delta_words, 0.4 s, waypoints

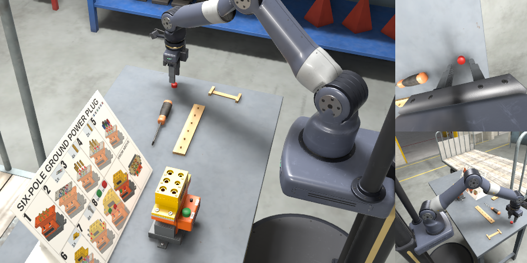R -38 1025 1406, 0 100 -1, 27 1 96, 40. Base. Camera 1893, 3 68 74, 100 -4 0

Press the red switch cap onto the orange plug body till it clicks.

R right 1 down 2 near 1 tipaway 0 B500500500
